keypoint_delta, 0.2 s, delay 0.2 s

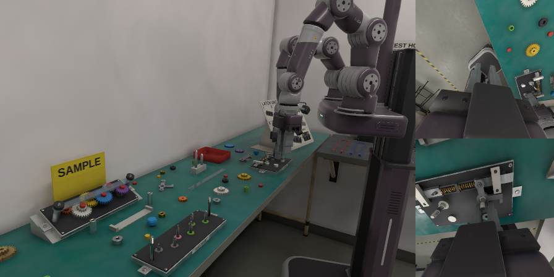R 351 412 1358, 0 100 0, 52 0 85, 15. L 270 274 984, 0 100 0, -38 0 92, 20. Base. Camera 450, 1 24 97, 100 -4 0

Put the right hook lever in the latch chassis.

R499500500493499487509499514 L500500500 B500500500
